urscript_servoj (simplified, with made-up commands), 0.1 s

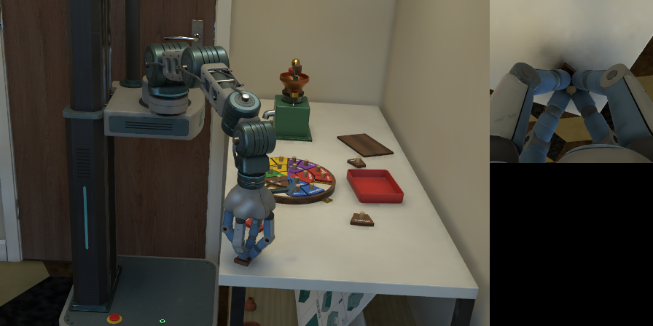R joints 81 -16 69 43 0 68 48, 307 -652 28, 0 0 -100, -40 -92 0, 10, tips 0 -15 157, 14 0 158, 0 14 158, -14 0 158. Torso joints 590. Base. Camera 249 -1911 783, 3 92 -40, 100 -1 6
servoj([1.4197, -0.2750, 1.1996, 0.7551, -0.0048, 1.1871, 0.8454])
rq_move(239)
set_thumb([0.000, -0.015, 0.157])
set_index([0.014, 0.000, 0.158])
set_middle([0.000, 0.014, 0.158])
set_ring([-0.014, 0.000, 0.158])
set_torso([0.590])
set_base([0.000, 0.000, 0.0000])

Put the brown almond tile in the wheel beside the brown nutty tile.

servoj([1.4300, -0.2902, 1.1594, 0.7951, -0.0062, 1.1877, 0.8518])
rq_move(255)
set_thumb([0.000, -0.005, 0.152])
set_index([-0.002, 0.000, 0.148])
set_middle([0.000, -0.002, 0.149])
set_ring([0.002, 0.000, 0.148])
